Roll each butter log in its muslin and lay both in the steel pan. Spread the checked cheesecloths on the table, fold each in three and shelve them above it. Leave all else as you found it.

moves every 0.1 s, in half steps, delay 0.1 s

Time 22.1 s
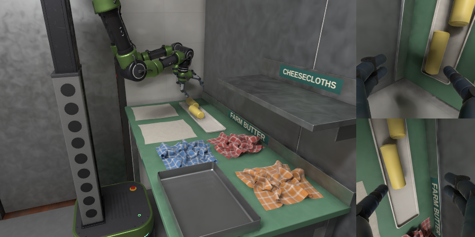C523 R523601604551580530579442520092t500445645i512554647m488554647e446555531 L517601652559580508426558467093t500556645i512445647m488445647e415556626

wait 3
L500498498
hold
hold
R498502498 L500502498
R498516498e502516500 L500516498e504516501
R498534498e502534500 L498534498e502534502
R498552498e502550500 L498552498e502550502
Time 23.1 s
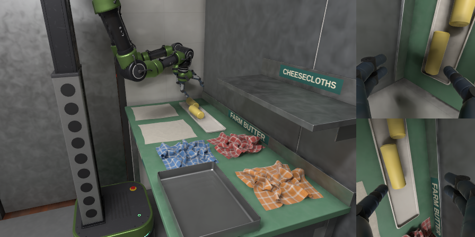C523 R523601604551580530579442520092t500445645i512554647m488554647e446555531 L517601652559580508426558467093t500556645i512446647m488446647e416556626

R500562498e502554500 L498562498e502554502
R500560498e502554500 L500560498e502554502
R500558498e502554500 L498558498e502552502
R498546498e502552502 L498546498e502552502
R498532498e502546502 L498532498e504546501
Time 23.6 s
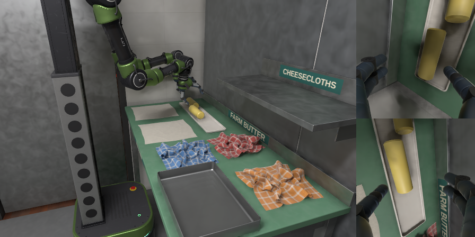C523 R523614604551580530579442520092t500445645i512554647m488554647e446566531 L517614652559580508426558467093t500556645i512446647m488446647e416567626

hold
hold
hold
hold
hold
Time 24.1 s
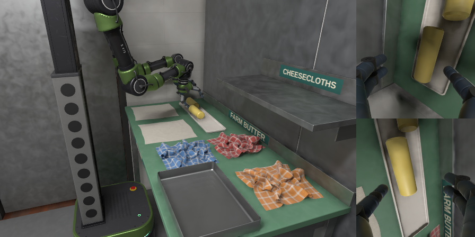C523 R523618604551580530579442520092t500445645i512554647m488554647e446572531 L517618652559580508426558467093t500556645i512446647m488446647e416573626

R500502502499498504500t500501500i500499500m500499500 L502502500499502504500t500497500i500502500m500502500
R501506506498498509500t500503500i500497500m500497500 L504506499497502507500t500492500i500505500m500505500
R505512511495496515500t500506500i500496500m500496500 L508512500495504513500t500496500i500502500m500502500
R507518515494496520500t500503500i500497500m500497500 L513518501494504518500t500490500i500507500m500507500
R507522515493494522500t500506500i500496500m500496500 L513522501494504520500t500501500i500502500m500502500
R507526515491494523500t500511500i500491500m500491500 L513526501495504522500t500499500i500503500m500503500
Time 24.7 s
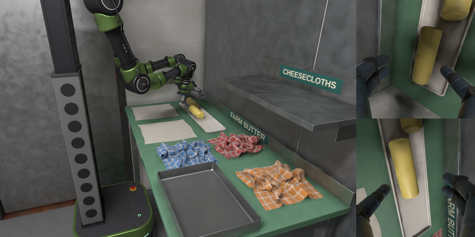C523 R524620606545584529582448523085t500449645i512551647m488551647e450570535 L518620652554584505422553467083t500549645i512449647m488449647e420572627

R507530513491494523500t500503500i500498500m500498500 L510528500495506522500t500502500
R507532513491496525500t500507500i500494500m500494500 L510530500493506522500t500499500i500500499m500500499
R508536510491496525500t500496500i500501500m500501500 L510534500492504520500t500495500i500503500m500503500
R510538510493496524500t500498500i500499500m500499500 L511540502492504520500t500498500
R508544508493496522500i500501500m500501500 L509546502495504522500t500495500i500504500m500504500
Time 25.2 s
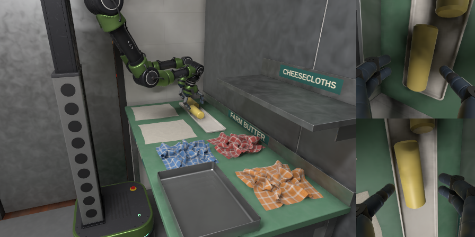C523 R525627609528593525589465529071t500457645i512545647m488545647e460564543 L521627653540592499413538468078t500547645i512452646m488452646e432567631

R508546506493496522500i500499500m500499500 L509548502495504522500t500499500i500501500m500501500
R505544505492496518500i500499500m500499500 L506544501496502517500t500501500i500501500m500501500
R502534502493498516500i500499500m500499500 L504534501497502513500t500502500
R500520500i500501500m500501500 L500520500
R500506498499500504500i500501500m500501500 L498508498499500504500
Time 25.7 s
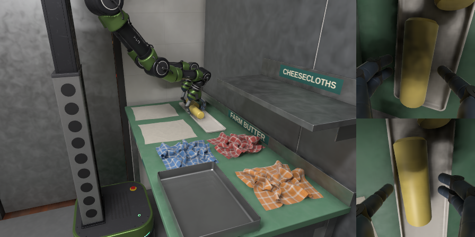C523 R527637611513597520592481533073t500454645i512545647m488545647e472554552 L523637653527596494408524469073t500546645i512455646m488455646e443559635

hold
hold
R497498497
hold
Rt500508500i500492500m500492500 Lt500491500i500509500m500509500
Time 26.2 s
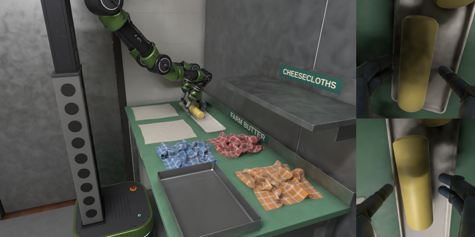C523 R527638611511597519593483533074t500454645i512545647m488545647e474552553 L523638653525597494408522469073t500546645i512455646m488455646e445558635

Rt500512500i500488500m500488500 Lt500488500i500512500m500512500
Rt500512500i500488500m500488500 Lt500488500i500512500m500512500
Rt500512500i500488500m500488500 Lt500488500i500512500m500512500
Ri500488500m500488500 Lt500488500i500512500m500512500
Rt500502500i500499500m500499500 Lt500499500i500501500m500501500
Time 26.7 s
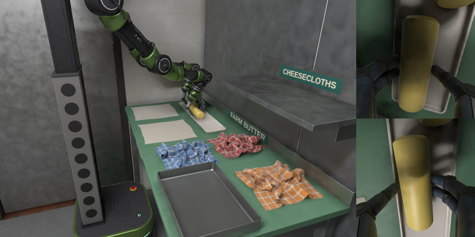C523 R527638610511598519593483533049t500465646i512532647m488532647e474552553 L523638653525597494408522469047t500533646i512468647m488468647e445558635

Rt500506498i500499499m500499499 Lt500495498i500503498m500503498
Rt500511497i500497498m500497498 Lt500491497i500506498m500507498
Rt500512497i500494498m500494498 Li500507498
Rt500512498i500492499m500492499 Lt500489498i500510499m500510499
Ri500491498m500491498 Lt500490498
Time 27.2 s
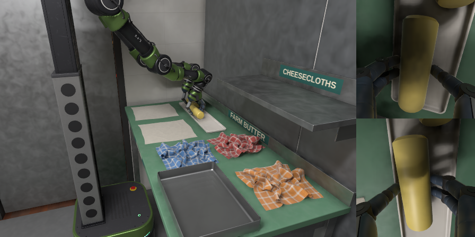C523 R527638611511597519593483533046t500468645i512531646m488531646e474552553 L523638653525597494408522468046t500531645i512468646m488468646e445558635

Lm500509498
Ri500491498m500491498 Li500509498
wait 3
R497496497 L497496497
R497494497
hold
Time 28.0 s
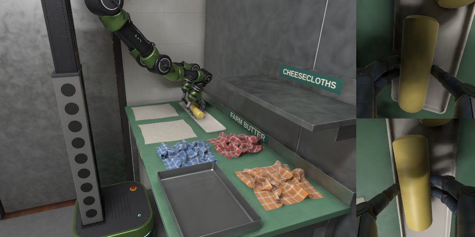C523 R527638611511597519593483533045t500468645i512531646m488531646e474552553 L523638653525597494408522468045t500531645i512469646m488469646e445558635

R497494497
hold
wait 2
L498494498
R498488498e505486503 L498488498e504488501
R498474498e505474503 L498474498e504474501
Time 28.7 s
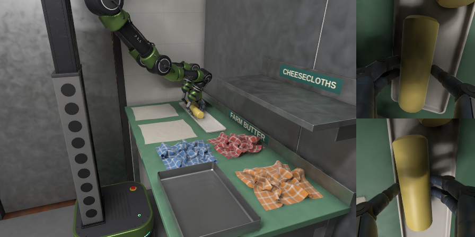C523 R527638610511597519593483533045t500468645i512531646m488531646e474553552 L523638653525597493408522468045t500531645i512469646m488469646e445558635

R497456497e505458503 L498456498e504458501
R497442497e502450502 L498440498e502448502
R497434497e502446500 L498432498e502446502
R497434497e502446500 L498434498e502446502
R497440497e504444501 L498440498e504444501
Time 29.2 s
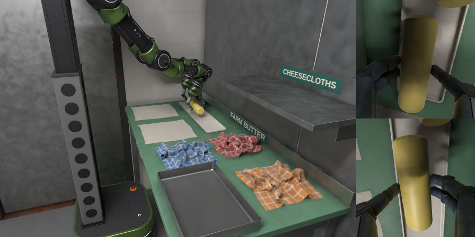C523 R527629610511597519593483533045t500468645i512531646m488531646e473546552 L523630653525597494408522469045t500531645i512469646m488469646e445551635

R498442498e505442503 L498444498e504444501
R498446498e505442505 L498446498e507444503
R498446498e505442505 L498446498e507444503
R497446497e505442503 L497446497e505444503
R497448497e507440505 L497448497e507442503
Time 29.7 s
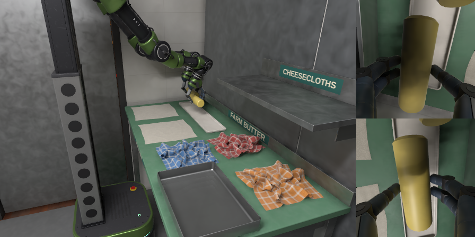C523 R527617610511597519593483533045t500468645i512531646m488531646e473535552 L523618653525597494408522468045t500531645i512469646m488469646e444540635

R497456497e510436508 L497456497e509440502
R498472498e510452508 L498472498e509456504
hold
hold
hold
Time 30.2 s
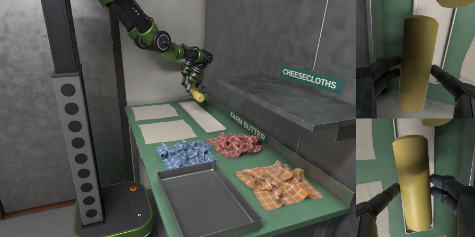C523 R527610610511597519593483533045t500468645i512531646m488531646e474525552 L523611653525597494408522469045t500531645i512469646m488469646e445531635

hold
hold
R489496486 L484496493500500498500
R480498474502500498500 L471498490501500496500
R466502456501502496500 L452500486501500494500
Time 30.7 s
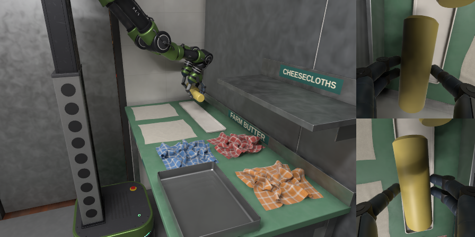C523 R527610610511597519593483533045t500468645i512531646m488531646e473526552 L522611653525597493408522468045t500531645i512469646m488469646e444531635

R455504445503502493500 L436502481503500493500
R449508438503504493500 L426506480503498493500
R447510436503504493500 L423508478503498493500
R447512438503504493500 L426510480503498493500
R450512440 L428512479502500491500
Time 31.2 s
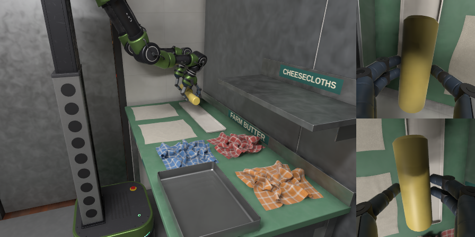C523 R518612600515597521593479531045t500468645i512531646m488531646e460538540 L510612650530595495409527468045t500531645i512469646m488469646e428541630

R450514442501502494500 L428514479502500491500
R450514442501504494500 L426514480502500491500
R448516440503504493500 L426514480503498493500
R448516440 L426516480
R447518438502502498500 L423516478
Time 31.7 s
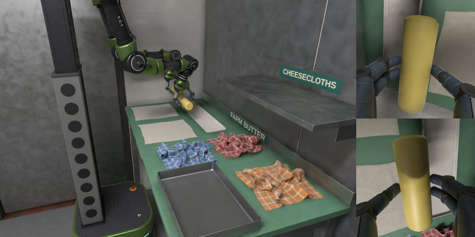C523 R508615587520596521592474529045t500468645i512531646m488531646e445546527 L495615646535593497411533468045t500531645i512469646m488469646e410547624

R444518435500502500500 L419518477498500502500
R440520432498502502500 L415518476499502504500
R437520430 L410520475499502504500
R437522430499502504500 L410522473499502504500
R438524432 L410526473499500504500
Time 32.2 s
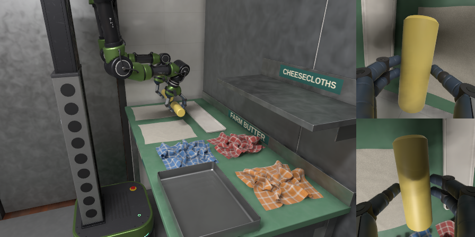C523 R496620573521596521593474527045t500468645i512531646m488531646e431549516 L478620641534594497411532468045t500531645i512469646m488469646e394549618

R441526437498502502500 L417528476499500504500
R448528444498502502500 L425532478497500507500
R457532454498502502500 L441534483
R467536464499502504500 L454538488497502507500
R479544478497502507500 L470544492499502506500
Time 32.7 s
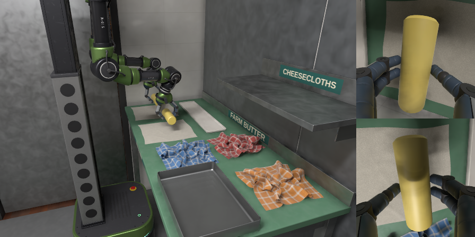C523 R484626560519596520594476526045t500468645i512531646m488531646e420549508 L461626636531595495409528468045t500531645i512469646m488469646e382548613

R489550488496502509500 L485550495497502507500
R495550497496500509500 L493550497499500506500
R500544498 L498544498499500506500
R500528500499498504500 L498528498499500504500
R498512498
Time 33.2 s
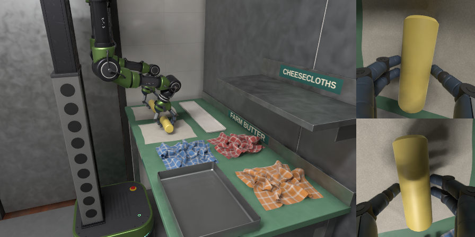C523 R482636558514597518595482526045t500468645i512531646m488531646e422549510 L457637635526596494408523469045t500531645i512469646m488469646e384548614

hold
L496498499
R498498498
hold
hold
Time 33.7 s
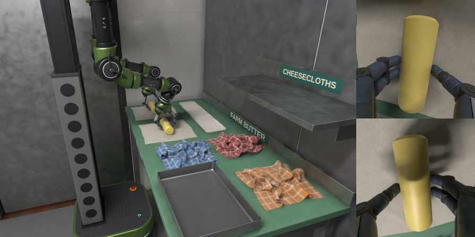C523 R482638558512598518595483527045t500468645i512531646m488531646e423549511 L457639635525596493408522469045t500531645i512469646m488469646e385549615

L500498500
R500500500 L500500500
hold
L500498500
R498498500
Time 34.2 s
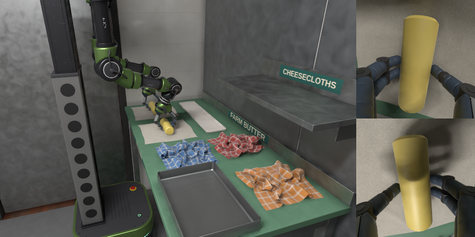C523 R482638558513598518595483527045t500468645i512531646m488531646e423549511 L457639635525596493408522469045t500531645i512469646m488469646e385549615

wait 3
Rt500505499i500496499m500496499 L498500500t500495499i500504499m500504499
Rt500501500i500499500m500499500 Lt500499500i500501500m500501500
Rt500498500i500502500m500502500 Lt500501500i500498500m500499500
Rt500498500i500503500m500503500 L498498498t500502500i500497500m500497500
R500500498t500497500i500504500m500504500 Lt500503500i500496500m500496500
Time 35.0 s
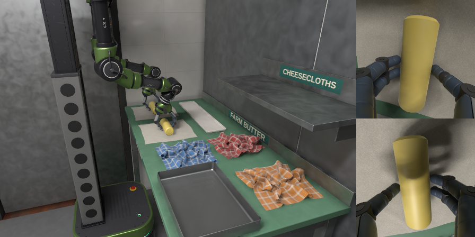C523 R482638558513598518595483527049t500466645i512532646m488532646e423549511 L457639636525596493408522469049t500534645i512467647m488467647e385549615

Rt500493500i500508500m500508500 L498498498t500508500i500492500m500492500
Rt500493500 Lt500508500
hold
R498498500 Lt500502500
hold
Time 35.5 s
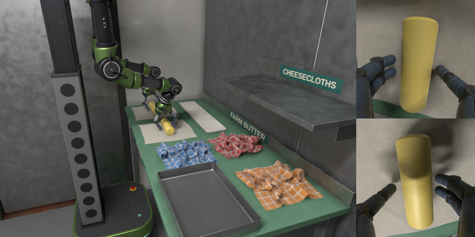C523 R482639558512598518595483527064t500459645i512540646m488540646e424549511 L457639635525596493408522469065t500542645i512460647m488460647e385549615

hold
hold
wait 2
R498478498501500496500t500499500i500501500m500501500 L498478498503500495500t500501500i500499500
R496458499500500490500 L496454499505498493500
R491438498500500484500 L493436495510496490500
